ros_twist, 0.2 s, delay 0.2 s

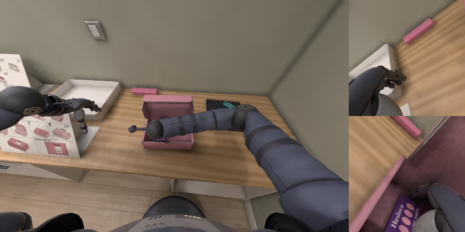R 482 79 823, 1 0 -100, 100 -2 1, 85, tips 15 -3 124, 21 96 125, 4 97 125, -13 98 122, -28 93 108. L 448 353 990, 0 1 -100, -100 0 0, 96, tips 15 12 123, 21 -106 124, 4 -106 125, -13 -107 121, -28 -105 102. Base. Head 0 49. Camera 128 0 1374, 66 0 -75, 0 -100 0

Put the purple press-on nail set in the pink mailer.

right_twist: {linear: {x: 0.000, y: 0.000, z: 0.000}, angular: {x: 0.00, y: 0.00, z: 0.00}}
right_gripper: {position: 0.070}
right_thumb: {thumb_x: 0.000, thumb_y: 0.000, thumb_z: 0.000}
right_index: {index_x: 0.000, index_y: 0.000, index_z: 0.000}
right_middle: {middle_x: 0.000, middle_y: 0.000, middle_z: 0.000}
right_ring: {ring_x: 0.000, ring_y: 0.000, ring_z: 0.000}
right_little: {little_x: 0.000, little_y: 0.000, little_z: 0.000}
left_twist: {linear: {x: 0.000, y: 0.000, z: 0.000}, angular: {x: 0.00, y: 0.00, z: 0.00}}
left_gripper: {position: 0.096}
left_thumb: {thumb_x: 0.000, thumb_y: 0.000, thumb_z: 0.000}
left_index: {index_x: 0.000, index_y: 0.000, index_z: 0.000}
left_middle: {middle_x: 0.000, middle_y: 0.000, middle_z: 0.000}
left_ring: {ring_x: 0.000, ring_y: 0.000, ring_z: 0.000}
left_little: {little_x: 0.000, little_y: 0.000, little_z: 0.000}
cmd_vel: {linear: {x: 0.000, y: 0.000}, angular: {z: 0.00}}
head: {pan: 0.00, tilt: 0.00}
